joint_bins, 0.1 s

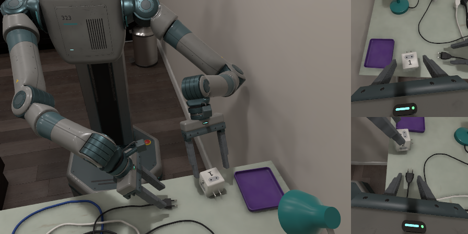R joints 69 -10 -57 46 -107 73 -44, 727 236 50, 2 57 -82, 100 -4 0, 53. L joints 41 48 -30 114 -141 97 49, 671 400 83, 53 14 -84, 26 -97 0, 92. Torso joints 649. Camera 1252 215 811, -75 9 -65, 12 99 0

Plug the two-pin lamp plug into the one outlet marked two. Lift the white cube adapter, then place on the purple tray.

128 128 128 128 128 128 128 106 128 128 128 128 128 128 128 183 128
